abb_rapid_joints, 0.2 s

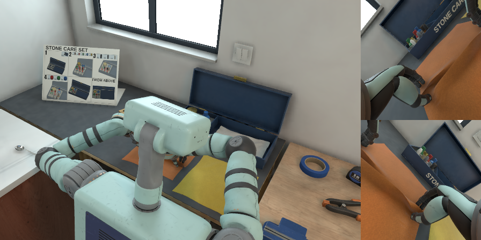R joints 120 8 -95 87 -145 96 -96, 474 159 15, 9 -1 -100, 99 -4 9, 18, tips 13 24 105, 17 54 105, 3 54 105. L joints 16 70 4 125 77 -85 59, 484 359 14, 10 -1 -100, -99 5 -10, 27, tips 13 -21 104, 18 -60 105, 3 -61 105. Torso joints 179. Base. Camera -280 -297 849, 70 42 -57, 54 -84 3
T_ROB_R: MoveAbsJ [119.5,8.1,-95.1,86.8,-145.3,95.8,-95.6], vmax, fine, tool0;
T_ROB_R: g_MoveTo 17.5;
T_ROB_R: Set_thumb [12.7,24.1,104.8];
T_ROB_R: Set_index [17.4,54.2,105.4];
T_ROB_R: Set_middle [3.2,54.2,105.1];
T_ROB_L: MoveAbsJ [15.5,69.6,4.1,124.9,77.4,-85.2,59.4], vmax, fine, tool0;
T_ROB_L: g_MoveTo 26.8;
T_ROB_L: Set_thumb [12.9,-20.8,103.7];
T_ROB_L: Set_index [17.8,-59.7,104.7];
T_ROB_L: Set_middle [3.3,-60.9,104.8];
Set_torso [179.1];
Set_base [0.0,0.0,0.0];

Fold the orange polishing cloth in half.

T_ROB_R: MoveAbsJ [119.5,8.0,-95.2,86.8,-145.4,95.8,-95.5], vmax, fine, tool0;
T_ROB_R: g_MoveTo 15.8;
T_ROB_R: Set_thumb [13.4,25.3,104.7];
T_ROB_R: Set_index [17.4,54.4,105.4];
T_ROB_R: Set_middle [3.2,54.4,105.2];
T_ROB_L: MoveAbsJ [15.3,69.5,4.2,124.9,77.2,-85.0,59.1], vmax, fine, tool0;
T_ROB_L: g_MoveTo 27.1;
T_ROB_L: Set_thumb [12.9,-20.5,104.2];
T_ROB_L: Set_index [17.8,-58.6,104.8];
T_ROB_L: Set_middle [3.3,-59.5,105.1];
Set_base [0.0,-0.1,0.0];
